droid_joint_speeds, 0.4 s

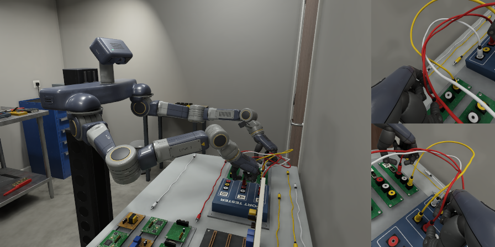R joints 26 80 -71 60 77 -60 13, 671 -84 72, -6 23 -97, 93 37 3, 8, tips 18 30 106, 18 64 108, 6 43 73, -10 40 63, -21 38 58. L joints 15 83 -70 34 86 -57 -6, 734 101 61, -5 -23 -97, -92 38 -4, 8, tips 18 -30 106, 18 -64 108, 7 -43 73, -10 -39 64, -22 -39 59. Torso joints 495. Base. Camera 742 -922 508, -33 91 -26, 94 34 0

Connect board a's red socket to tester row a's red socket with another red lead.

[-0.14, 0.18, -0.14, -0.03, -0.14, -0.13, -0.22, 0.91, 0.000, 0.000, 0.000, 0.000, 0.000, 0.000, 0.000, 0.000, 0.000, 0.000, 0.000, 0.004, 0.000, 0.000, 0.000, -0.11, 0.14, -0.19, 0.00, -0.18, -0.08, -0.19, 0.91, 0.000, 0.000, 0.000, 0.000, 0.000, 0.000, 0.000, 0.000, 0.000, 0.000, -0.002, 0.004, 0.000, 0.000, 0.000, 0.000, 0.000, 0.000, 0.000]
